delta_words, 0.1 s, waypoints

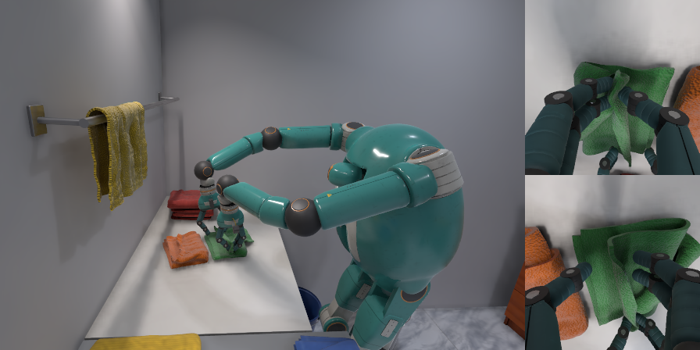R -146 533 1004, 21 98 -5, 93 -18 32, 45, tips 0 -32 145, 12 30 147, -12 30 146. L -71 534 895, 8 99 15, -95 12 -29, 2, tips 0 14 146, 12 -6 146, -12 -4 147. Base. Camera 1356, 2 29 96, 100 -6 0

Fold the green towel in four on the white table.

R left 2 up 27 tipleft 1 open 1t500500500i500500500m500500500 L right 0 tipaway 0 close 2t500485494i500509496m500512494 B500500500
